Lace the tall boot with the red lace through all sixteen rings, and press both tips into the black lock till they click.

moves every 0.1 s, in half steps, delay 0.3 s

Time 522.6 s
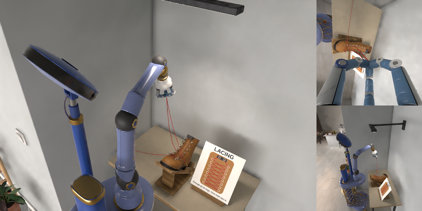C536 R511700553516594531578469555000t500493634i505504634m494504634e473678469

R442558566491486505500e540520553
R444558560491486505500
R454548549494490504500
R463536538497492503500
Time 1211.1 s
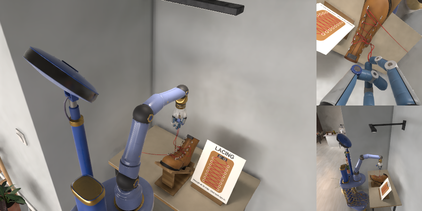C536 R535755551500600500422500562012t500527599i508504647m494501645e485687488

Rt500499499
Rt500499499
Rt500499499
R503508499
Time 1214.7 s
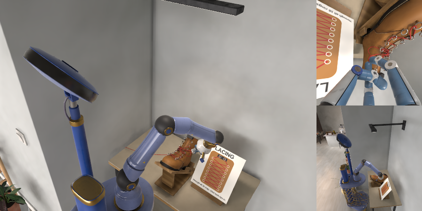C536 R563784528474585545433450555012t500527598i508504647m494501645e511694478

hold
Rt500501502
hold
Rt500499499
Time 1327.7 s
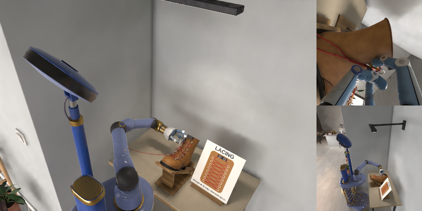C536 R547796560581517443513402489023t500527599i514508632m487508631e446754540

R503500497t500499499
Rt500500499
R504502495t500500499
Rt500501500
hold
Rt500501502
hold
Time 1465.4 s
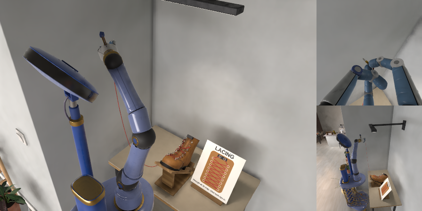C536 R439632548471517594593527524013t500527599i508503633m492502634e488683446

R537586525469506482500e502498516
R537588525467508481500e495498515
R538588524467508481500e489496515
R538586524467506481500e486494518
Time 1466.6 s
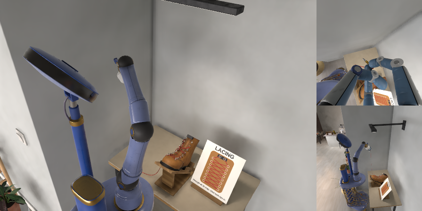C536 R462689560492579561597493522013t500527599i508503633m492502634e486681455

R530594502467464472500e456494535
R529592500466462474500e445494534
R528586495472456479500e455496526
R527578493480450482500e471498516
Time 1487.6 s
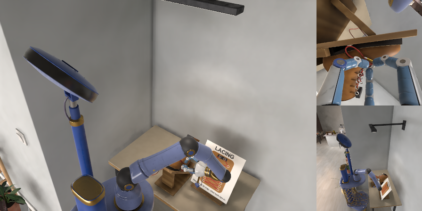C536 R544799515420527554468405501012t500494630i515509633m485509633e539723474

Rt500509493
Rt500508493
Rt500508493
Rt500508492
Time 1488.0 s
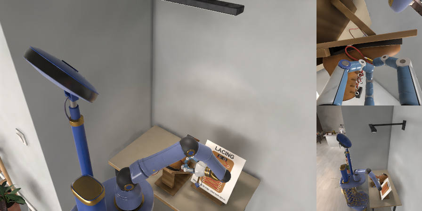C536 R544799515420527554468405501012t500506623i515509633m485509633e539723474

R498500499t500507492
R487500499t500507492e499492488
R476500500t500506492e495484478
R475502502t500506492e496486480
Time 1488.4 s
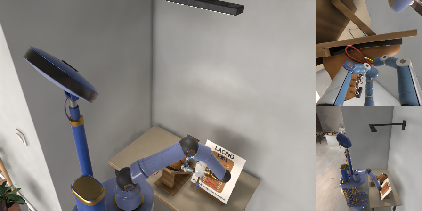C536 R544799515420527554468405501017t500515614i515509633m485509633e539723474

R480502504t500506492e497492488
R489500504t500505493
hold
hold
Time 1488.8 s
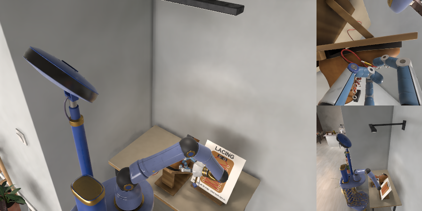C536 R539800516420527554469405501023t500524603i515509633m485509633e539721471

Rt500501500
hold
R499500502t500501501
R497502501e501500492
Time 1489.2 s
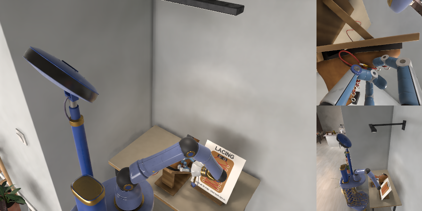C536 R539800516420527554468405501025t500527599i515509633m485509633e538721470

R497502503t500500498e502500486
Rt500499499e502500486
R500498500t500499499e499500506
Rt500499499
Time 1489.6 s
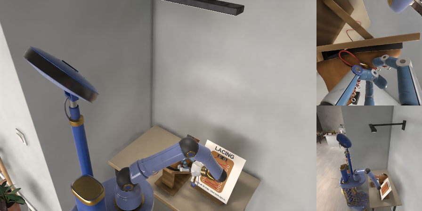C536 R539800516420527554468405501026t500528600i515509633m485509632e539721469

R500500500t500500499
hold
Rt500501501
hold
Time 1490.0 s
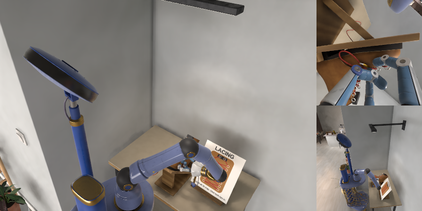C536 R539800516420527554468405501025t500527598i515509633m485509632e539721470

R499500502t500501502
R499502502501500498500t500500501e501500494
R497502503t500499499e501500487
R497502503t500499499e504502486
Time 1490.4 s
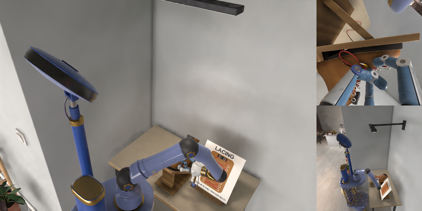C536 R539800516420527554468405501026t500528599i515509633m485509632e539721470

Rt500499499e504504486
R497504503t500500499
Re502502490
hold
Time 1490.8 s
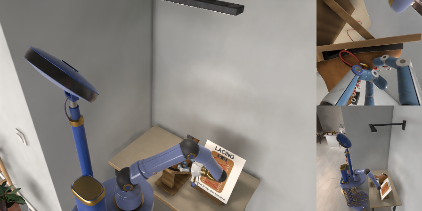C536 R539800516420527554468405501025t500527598i515509633m486509631e539721467

Rt500500501
Rt500500502
Rt500501502
hold
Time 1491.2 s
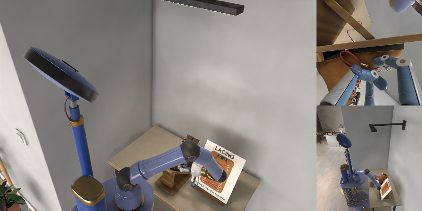C536 R539800516420527554468405501025t500527597i515509633m486509631e540721465

Rt500500498
Rt500499499
hold
Rt500499499
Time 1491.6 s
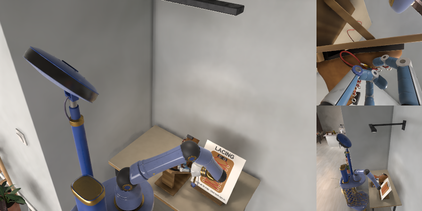C536 R539800516420527554468405501025t500527598i515509633m486509631e540721465

R497500501
R500500500t500501500e501502492
R498500499t500501501e502502486
R497500497t500501502e503502484
R495500496500498500500t500500502e501502487
R495502496
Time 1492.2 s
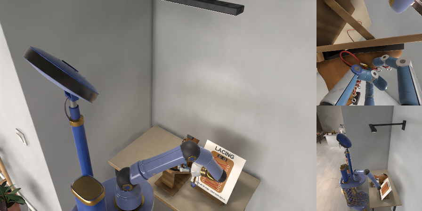C536 R539800516420528554468405501025t500527598i515509633m486509631e540722464

R495502498t500499498
R495500498t500499499
R495500498t500499498
R495502498t500500499
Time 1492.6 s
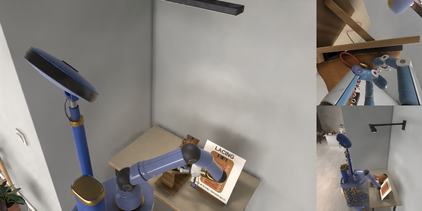C536 R539801515420527553468405500025t500527600i515509633m486508631e540722462

R496502498
Rt500501500
Rt500500501
Rt500500502
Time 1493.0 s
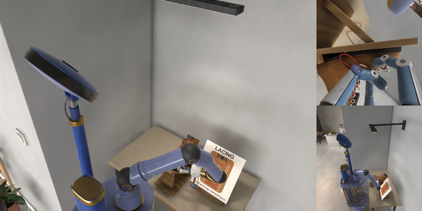C536 R538801514420527554468405501024t500527597i515509633m486508631e540722461

Rt500501502
R496500500t500501501
Rt500500498
R495500498t500499499
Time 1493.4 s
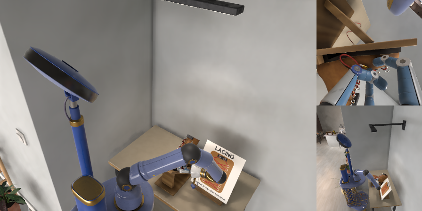C536 R538801514420527553468405500025t500527599i515509633m486509631e540722461

R495502498t500499499
R497500497
R501500498
R503498499
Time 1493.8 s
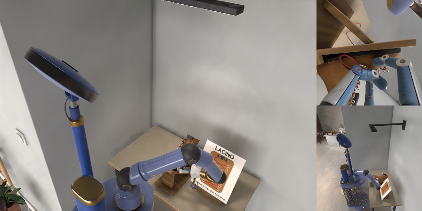C536 R538801514420527554468405501025t500527598i515509633m486508631e540721461

R504498502t500500501
R506498507t500501501
R508498512t500501502
R505498513
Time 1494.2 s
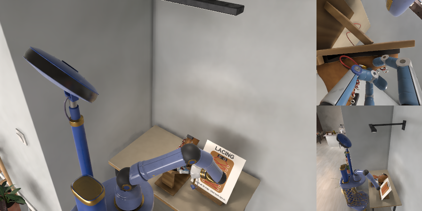C536 R538801513420528553468405501025t500527598i515509633m485509633e540722461

Rt500499499
R498500504t500499499
Rt500499499
Rt500500499
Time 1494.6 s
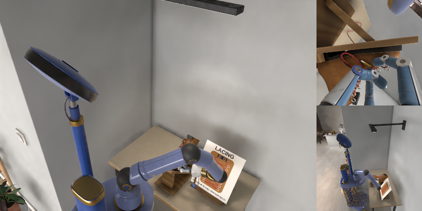C536 R539800515420528553468405501026t500528600i515509633m485509633e540722462

hold
hold
Rt500500501
hold
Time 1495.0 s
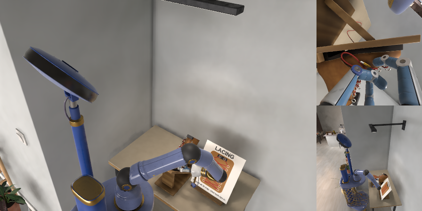C536 R539800516420528553468405501025t500527598i515509633m485509633e540722462

Rt500501502
hold
Rt500500498
Rt500499499
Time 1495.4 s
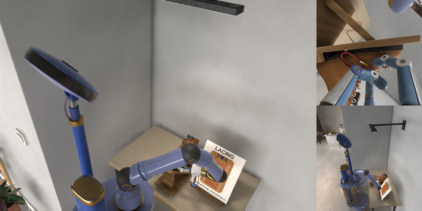C536 R539800516420528553468405501025t500527599i515509633m485509633e540722462

hold
Rt500499499
Rt500500499
Rt500501500
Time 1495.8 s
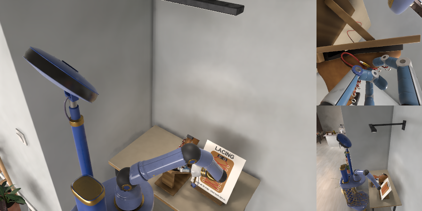C536 R539800516420528553468405501025t500527598i515509633m485509633e540722462

hold
Rt500500502
Rt500500502
hold
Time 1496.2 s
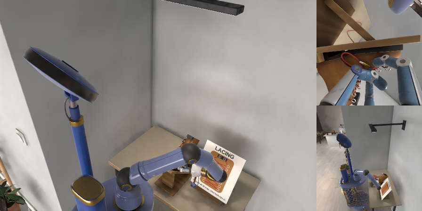C536 R539800516420528553468405501025t500527598i515509633m485509633e540722462

Rt500500498
Rt500499499
Rt500499499
Rt500500499
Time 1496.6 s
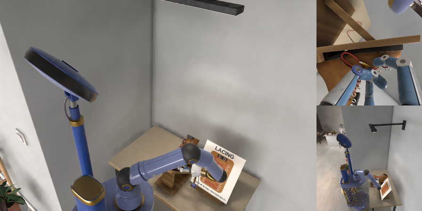C536 R539800516420528553468405501026t500527600i515509633m485509633e540722462

Rt500500499
hold
Rt500500501
Rt500501502
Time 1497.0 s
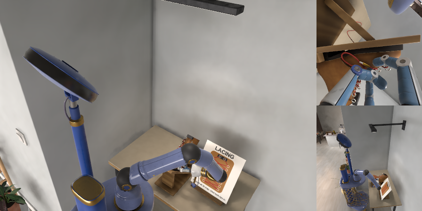C536 R539800516420528553468405501025t500527598i515509633m485509633e540722462

hold
hold
Rt500499499
hold
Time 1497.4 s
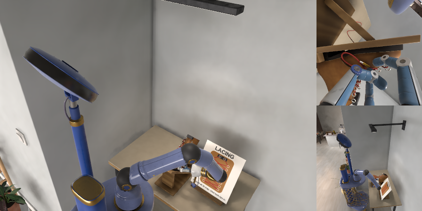C536 R539800516420528553468405501025t500527599i515509633m485509633e540722462

hold
Rt500500499
hold
hold
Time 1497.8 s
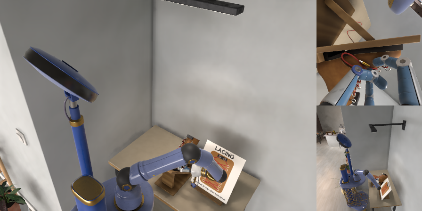C536 R539800516420528553468405501025t500527598i515509633m485509633e540722462

Rt500500501
hold
R502502501t500501502
hold
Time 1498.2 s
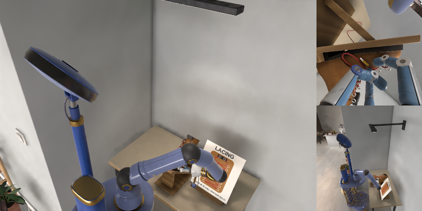C536 R539800516420528553468405501025t500527598i515509633m485509633e540722462

Rt500500498
Rt500499499
Rt500499499
Rt500499499
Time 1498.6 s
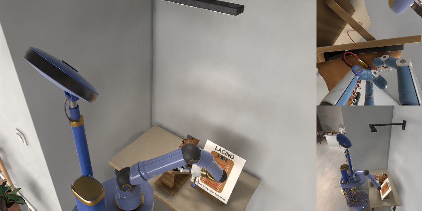C536 R539801516420528553468405501026t500528600i515509633m485509633e540723462

Rt500500499
R499500502t500501500
hold
R497502503t500501502
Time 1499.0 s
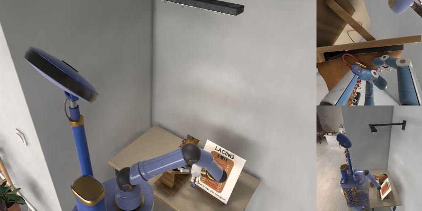C536 R539801516420528553468405501025t500527598i515509633m485509633e540723462

Rt500500502
R497500501
R497500503t500499499
R495500502
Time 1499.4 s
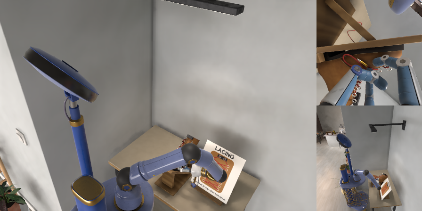C536 R539801516420528553468405500026t500528599i515509633m485509633e540723462

R500500500
Rt500500498
Rt500500499
Rt500500501
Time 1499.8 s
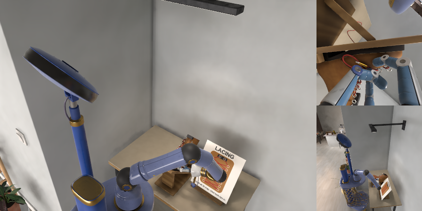C536 R539801516420527553468405500025t500527598i515509632m485509632e540723462

hold
Rt500501502
hold
hold
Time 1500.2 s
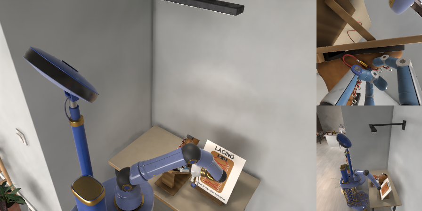C536 R539801516420528553468405500025t500527598i515509633m485509632e540723462

Rt500499498
Rt500499499
Rt500499499
Rt500500499
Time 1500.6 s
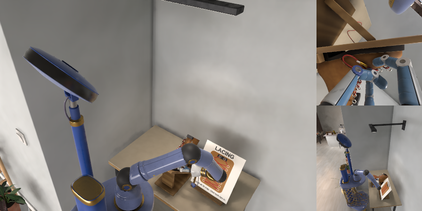C536 R539801516420528553468405501026t500528599i515509633m485509632e540723462

hold
Rt500500501
hold
Rt500500502
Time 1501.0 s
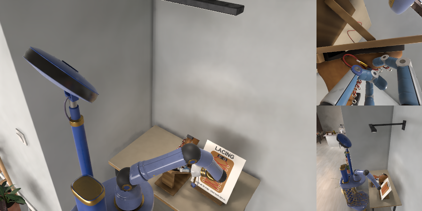C536 R539801516420528553468405501025t500527597i515509633m485509632e540723462

Rt500501502
Rt500501501
Rt500500498
Rt500499499
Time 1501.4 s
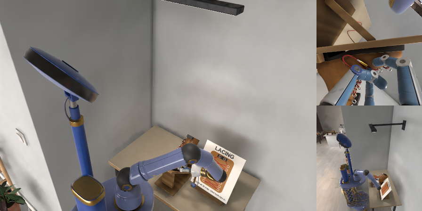C536 R539801516420528553468405501025t500527600i515509633m485509632e540723462

Rt500499499
Rt500499499
Rt500500499
hold
